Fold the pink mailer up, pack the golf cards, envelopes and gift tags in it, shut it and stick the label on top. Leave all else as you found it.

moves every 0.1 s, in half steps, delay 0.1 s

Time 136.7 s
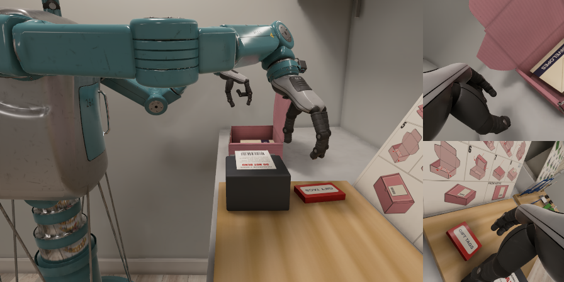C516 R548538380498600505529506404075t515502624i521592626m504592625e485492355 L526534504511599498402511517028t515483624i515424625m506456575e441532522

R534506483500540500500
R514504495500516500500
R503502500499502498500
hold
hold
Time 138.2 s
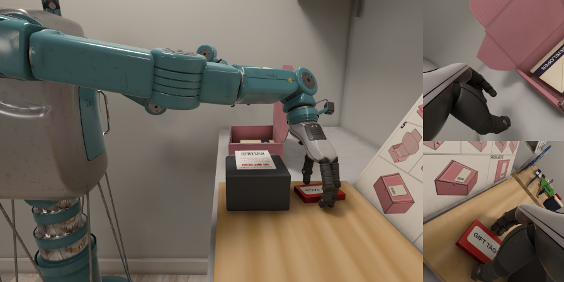C516 R552562377500600505512505401075t515502624i521592626m504592625e485503366 L526534504511599498402511517028t515483624i515424625m506456575e441532522

Rt500501500
Rt500504500i500499500m500498500
Rt500509500i500495500m500497500
Rt501518500i500489500m500493500
R500504503t501519499i500486500m500491500
Rt501522497i500483499m500488499
Rt499497500i500501500m500500501
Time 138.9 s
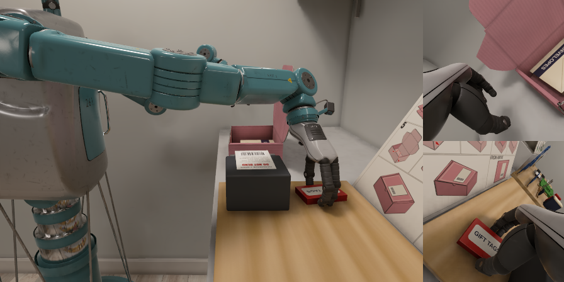C516 R553562377500600504512504401052t516519624i521585626m504585625e485503366 L526534504511599498402511517028t515483624i515424625m506456575e441532522

Rt499504499i500496500m500498500
Rt500512498i500491500m500495500
Rt502523495i500484499m500491499
Rt502525494i499481498m500490499
Rt502526493i499480497m500488498
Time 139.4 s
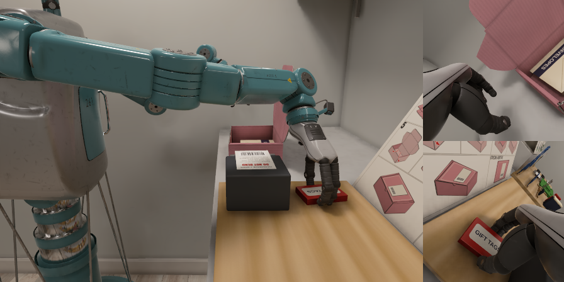C516 R553562377500600504512504401049t516521624i521584626m504585625e485503366 L526534504511599498402511517028t515483624i515424625m506456575e441532522

Ri499479497m500487498
hold
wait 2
R505492504498500501500
R510480503496500501500
R510466503494500499500
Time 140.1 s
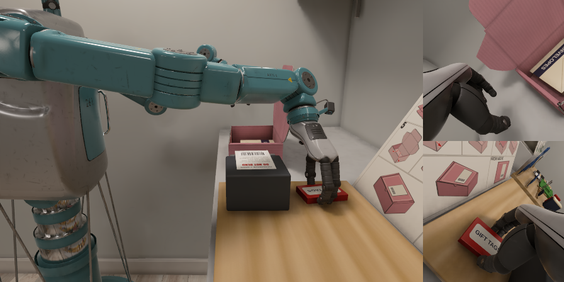C516 R554560377499600503512503401048t516520624i520583625m504584625e486502369 L526534504511599498402511517028t515483624i515424625m506456575e441532522

R506462501
R503458500497500500500
R501456502
R496444505497498500500e505468486
R492436506500496500500
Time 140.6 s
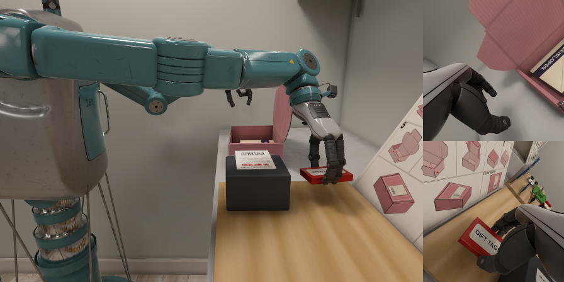C516 R554548378500600500512500401048t516520624i520583625m503584625e487496368 L526534504511599498402511517028t515483624i515424625m506456575e441532522

R486438508500492500500
R481448511500488500500
R475470513500478500500
R467488516501468502500
R457498519500456503500e486492436
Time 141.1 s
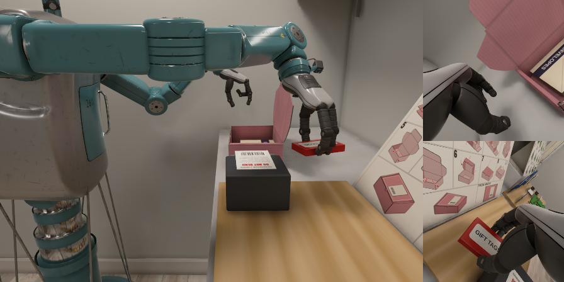C516 R547537381500600500533500406048t516520624i520583625m503584625e486492357 L526534504511599498402511517028t515483624i515424625m506456575e441532523

R449498522498444501500e483482428
R443498527501434502500e477484423
R438500527501428502500e473492428
R439500529501426502500e470496435
R442500532501426502500e472498444
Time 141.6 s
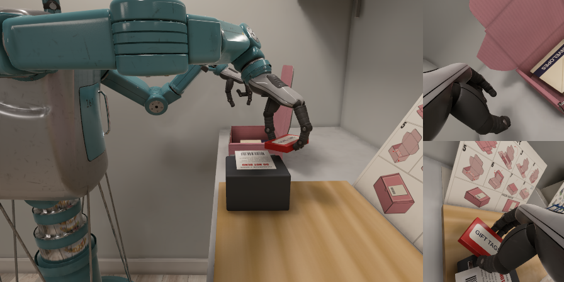C516 R533537388501600500578499437048t516520624i520583625m503583625e480489338 L526534504511599498402511517028t515483624i515424625m506456575e441532522

R449500535501432502500e476498453
R457500536501440502500e481506467
R470498537501454502500e490510483
R481498538501468502500
R493500542500482500500
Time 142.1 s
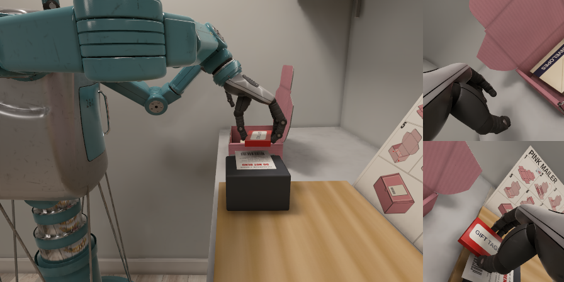C516 R523537397500600500598500481048t516520624i520583625m503583625e476490332 L526534504511599498402511517028t515483624i515424625m506456575e441532523

R501502546500490500500
R503502552
R505504558501496502500
R507504564
R507506571502496499500e524498564
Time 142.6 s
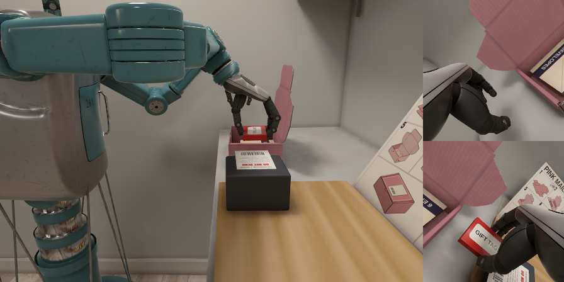C516 R524537413499600500599501487048t516520624i520583625m503583625e482491343 L526534504511599498402511517028t515483624i515424625m506456575e441532523

R508506576
R508506580
R510508586500498500500
R512508592
R513508597
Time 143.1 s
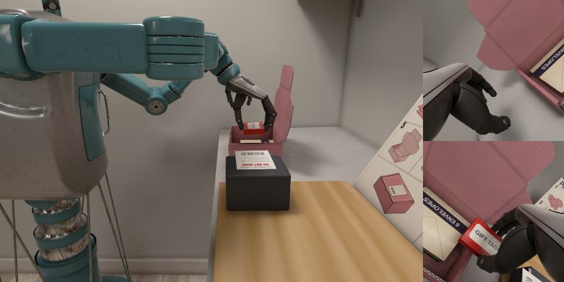C516 R527539436499600500599501489048t516520624i520583625m503583625e487492364 L526534504511599498402511517028t515483624i515424625m506456575e441532522

R514510598502498499500e501500598
R518510600e495498602
R517508596t501527493m501489498e488500603
R510506562
R504502522
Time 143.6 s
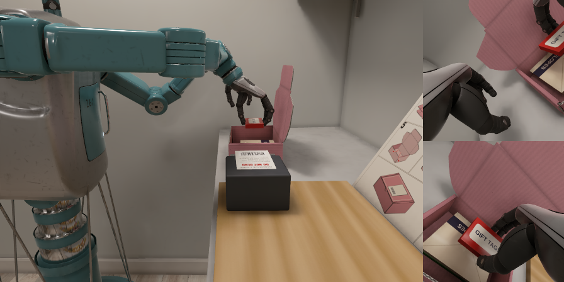C516 R530542458499600500599501490048t516520624i520583625m504583625e485492389 L526534504511599498402511517028t515483624i515424625m506456575e441532522

hold
hold
hold
R504520499
R510538497
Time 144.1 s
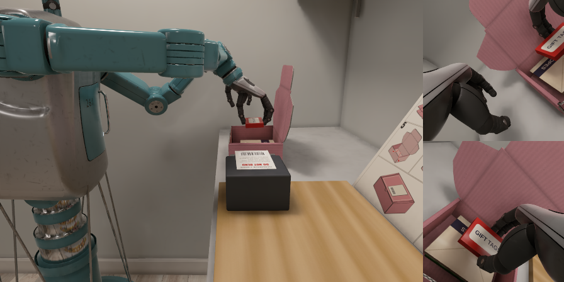C516 R531543457500600501599500490049t515520624i521583625m504583625e485493389 L526534504511599498402511517028t515483624i515424625m506456575e441532522

R508548497
R503548500499498498500
R498546501
R500544500500500500500
R500536500
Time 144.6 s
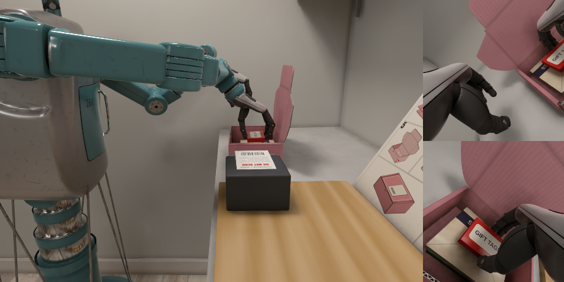C516 R532555457500600500600500491049t515520624i521583625m504583625e484500390 L526534504511599498402511517028t515483624i515424625m506456575e441532522

R500530500t501520495i500486498m500492498
R500516500t500507499i500495500m500497500
Rt500499500i500501500m500501500
Rt500499500i500502500m500502500
Rt500499500i500502500m500502500
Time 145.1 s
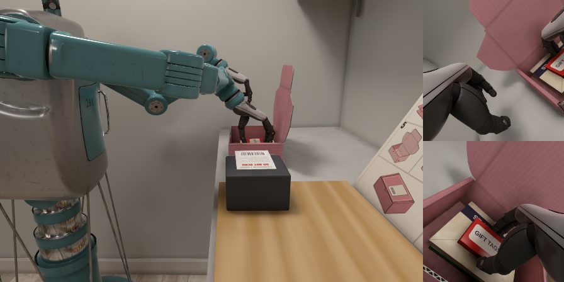C516 R532559457500600500600500491054t515517624i521585625m504586625e483502390 L526534504511599498402511517028t515483624i515424625m506456575e441532522

Rt500499500i500502500m500502500
Rt500497500i500503500m500503500
hold
Rt500494500i500503500m500502500
Rt500491500i500503500m500502500
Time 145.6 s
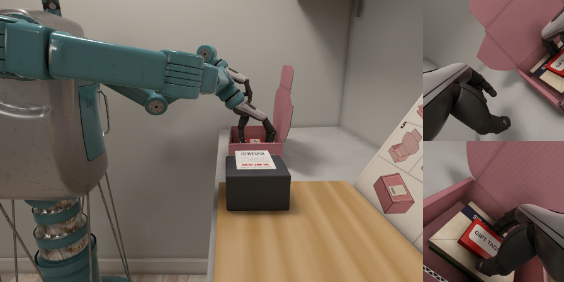C516 R532559457500600500600500491062t515512624i521589626m504589625e483502390 L526534504511599498402511517028t515483624i515424625m506456575e441532522

Rt500493500i500501500m500501500
Ri500498500m500499500
Rt500497500i500499500m500499500
hold
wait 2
R500474500e504480499
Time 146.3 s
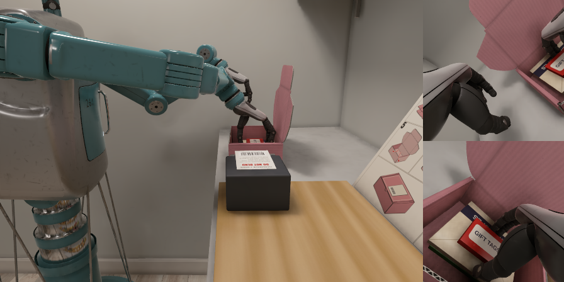C516 R532559457500600500600500490069t515505625i521589626m504589625e483502390 L526534504511599498402511517028t515483624i515424625m506456575e441532522

R498446501e508464497
R491428501
R480426500
R476434488499500498500
R475448472499500496500
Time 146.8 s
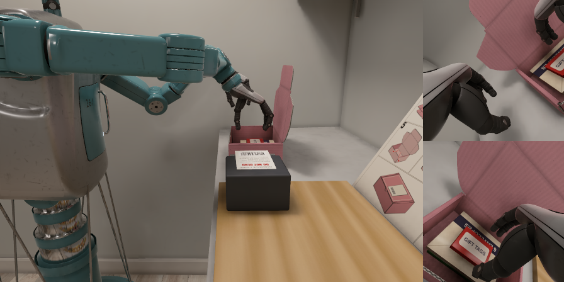C516 R529543456501600500600499490069t515505625i521589626m504589625e485493387 L526534504511599498402511517028t515483624i515424625m506456575e441532522

R470460445500500493500
R467468420497500490500m500501500e510482414
R464476395497500485500e504484393
R465484387497500485500e496490389
R477494423499502491500e493496426
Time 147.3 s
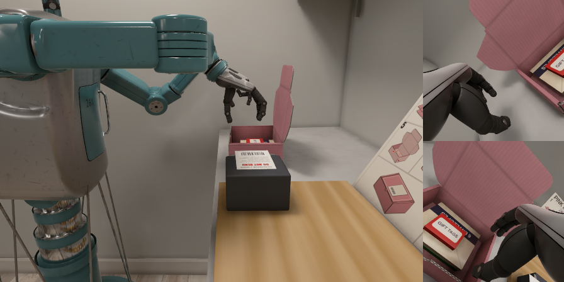C516 R520534435513599499599487491069t515505625i521589626m504589625e487489364 L526534504511599498402511517028t515483624i515424625m506456575e441532522

R491500470
hold
R500502500498500501500
hold
R500500500t500499500i500501500m500499500
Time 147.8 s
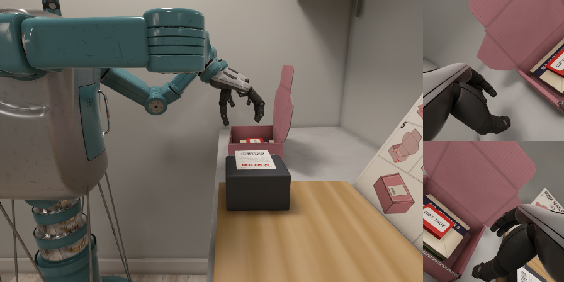C516 R519534431514599499599486490069t515505625i521589626m504590625e486489360 L526534504511599498402511517028t515483624i515424625m506456575e441532522

Rt500495500i499506500m500488498
Rt500490500i497511500m501466482
Rt500486499i495513499m502460463
Rt500488498i495510498m502470459
Ri497505498m501488473
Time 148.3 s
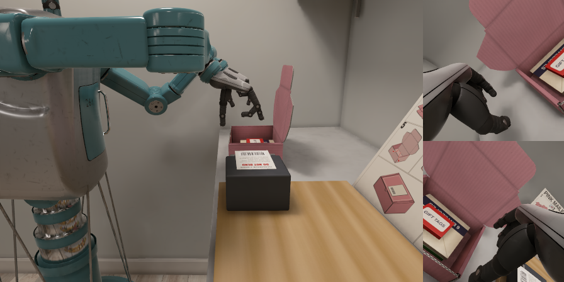C516 R519534431514599499599486490070t515490623i515605624m506545584e486489360 L526534504511599498402511517028t515483624i515424625m506456575e441532522

hold
Ri500501500m500499494
Rm500500495
hold
hold
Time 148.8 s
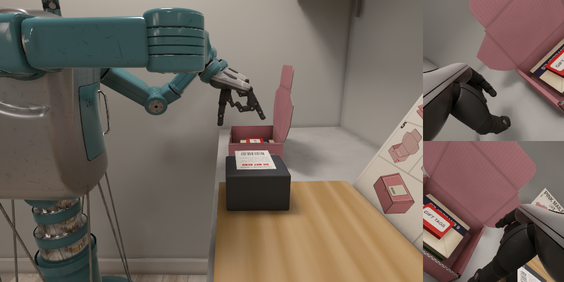C516 R519534431514599499599486490072t515488623i515606624m506543574e486489360 L526534504511599498402511517028t515483624i515424625m506456575e441532522

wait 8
Re500514500
Re498546501
Re494572505
Re488582511
R500500500e484582516
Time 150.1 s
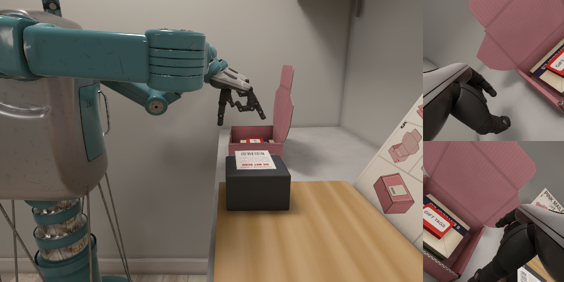C516 R519534431513599499599487490072t515488623i515606624m506543574e485502361 L526534504511599498402511517028t515483624i515424625m506456575e441532522

Re481580521
Re477578526
Re473574532
Re469570535
Re466566539
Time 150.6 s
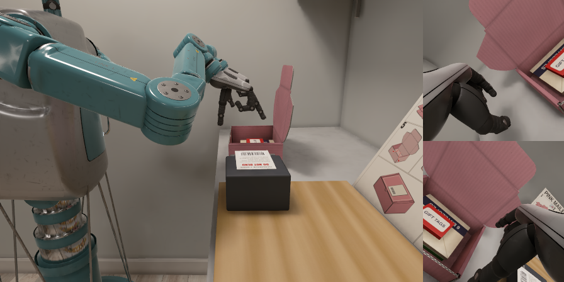C516 R519534431513599499599487490072t515488623i515606624m506543574e479522368 L526534504511599498402511517028t515483624i515424625m506456575e441532522

R500502500499500498500e473548532
Re487524517
hold
hold
hold
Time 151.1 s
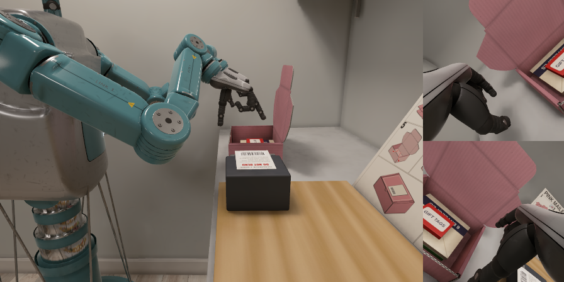C516 R519535431514599499599486490072t515488623i515606624m506543574e475528373 L526534504511599498402511517028t515483624i515424625m506456575e441532522

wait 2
R496500501t500504501i500496501 L516492501478492504500
R491502501503500500500t500506502i500495502 L533484501459486508500
R491504501i500495501 L546484499456486507500
R493504500503498500500t500506501i500494501e500500493 L555492497465488506500
R494504502503498500500t500506501i500494501e500500493 L567502494475490506500
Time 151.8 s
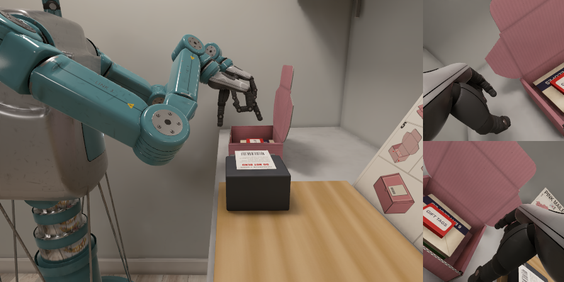C516 R518535431514599500599487490063t515493624i515600625m506543574e475529372 L533531503507596474401509506028t515483624i515424625m506456575e447527519

R494504502503500500500t500516502i500485503m501500497e498502497 L575508491485494506500
R494504502t500502500i500497500m501500500 L573512492492496506500
R496502501501500502500t500499499m500500501 L566514492496498505500
R498504501t500502500i500499500m500500501 L563516492498498504500
R498504501503500500500t500497499i500504499m500500501 L550514494500498503500
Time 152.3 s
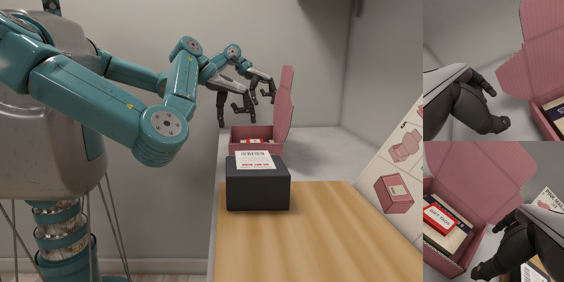C516 R516536431513599502599487490051t515501625i515592626m506543574e474529372 L553534500502592462400502501028t515483624i515424625m506456575e459510511

R498506501504500502500t500501499i500500499 L525508497501498502500
R497506500 L507502500
R500506500501500502500t500503500i500497500
R503506500501500502500t500505500i500496500
R503506500501500504500i500496500
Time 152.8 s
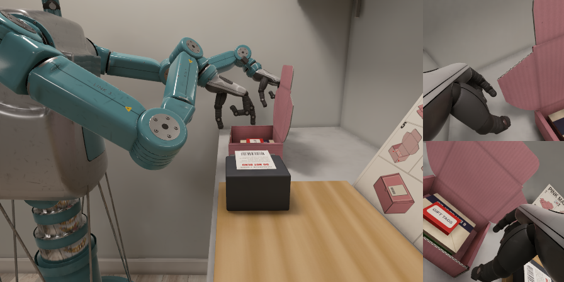C516 R516537432512599504599489490049t515503625i515591626m506543575e473531371 L556535499501593462400501500028t515483624i515424625m506456575e461505509

R503506500t500504500i500496500
R504506499501500502500t500504500i500496500
R507508500501500502500t500504500i500496500
R509508499501500504500t500504500i500496500
R510508500500500507500t500507500i500496500
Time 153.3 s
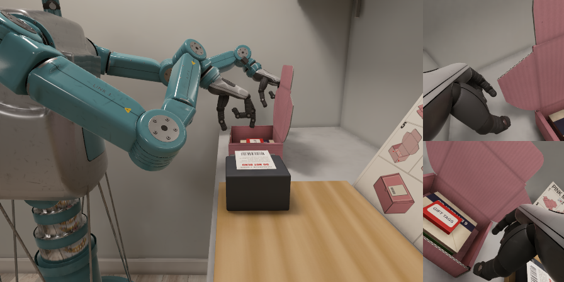C516 R517539432509599505599492490039t515510625i515584626m506543575e473531371 L556535499501593462400501500028t515483624i515424625m506456575e461505510

R513508501500500507500t500503500i500495500
R514508499500500507500t500507500i500495500
R514508499502500506500t500503500i500495500
R512510499502500506500t500503500i500495500
R507514500t500503500i500495500
